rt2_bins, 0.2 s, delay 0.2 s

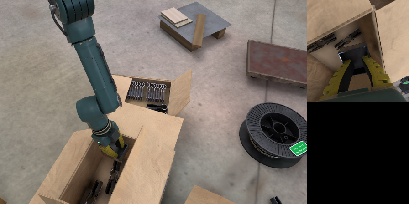R 25 168 192, -17 26 -95, -95 -29 9, 23. Base. Camera 300 551 1030, -49 -41 -77, -69 72 6

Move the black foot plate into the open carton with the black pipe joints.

0 120 144 120 130 122 138 122 128 128 128
